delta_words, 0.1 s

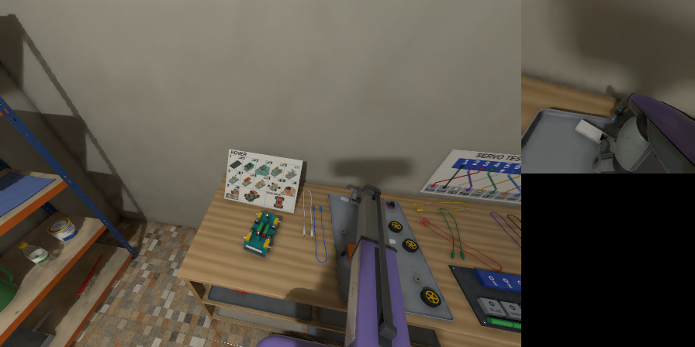R 529 851 756, -20 97 13, 55 0 83, 16, tips 17 23 104, 17 72 105, 6 37 87, -8 31 78, -18 32 70. Base. Camera 1680, 0 65 76, 100 0 0

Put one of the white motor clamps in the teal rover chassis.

R down 2 close 1t500500500i499500500m500500500r500500500l501500500 B500500500
